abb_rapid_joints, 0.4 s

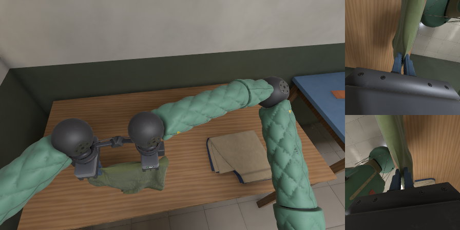R joints 114 17 -75 114 -60 99 24, 485 125 322, 0 0 -100, 98 -21 0, 9. L joints 139 63 -104 125 124 -102 -38, 516 292 324, 0 1 -100, -98 20 0, 8. Torso joints 461. Base. Camera 232 160 913, 56 -23 -79, -34 -94 3
T_ROB_R: MoveAbsJ [114.3,16.9,-75.2,113.8,-60.3,99.1,24.2], vmax, fine, tool0;
T_ROB_R: g_MoveTo 9.3;
T_ROB_L: MoveAbsJ [138.9,62.7,-103.9,125.3,124.4,-101.8,-38.3], vmax, fine, tool0;
T_ROB_L: g_MoveTo 7.5;
Set_torso [460.8];
Set_base [0.0,0.0,0.0];

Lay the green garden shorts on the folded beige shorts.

T_ROB_R: MoveAbsJ [114.3,23.7,-73.3,119.7,-57.6,100.7,23.4], vmax, fine, tool0;
T_ROB_R: g_MoveTo 5.8;
T_ROB_L: MoveAbsJ [139.5,56.5,-102.8,127.0,128.1,-97.2,-31.2], vmax, fine, tool0;
T_ROB_L: g_MoveTo 6.2;
